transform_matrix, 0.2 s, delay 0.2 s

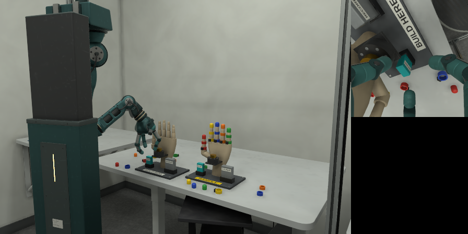R 267 -156 123, 24 2 -97, -20 98 -3, 58, tips 0 -36 152, 33 19 152, -33 19 153. Base. Camera -947 -744 459, 93 34 -14, 34 -94 0
matrix: -0.952 -0.196 0.236 0.267 -0.197 0.980 0.022 -0.156 -0.236 -0.025 -0.971 0.123; gripper: 0.058; thumb: 0.000 -0.036 0.152; index: 0.033 0.019 0.152; middle: -0.033 0.019 0.153
base: 0.000 0.000 0.000

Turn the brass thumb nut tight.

matrix: -0.952 -0.196 0.235 0.298 -0.196 0.980 0.025 -0.157 -0.235 -0.023 -0.972 0.123; gripper: 0.061; thumb: 0.000 -0.040 0.153
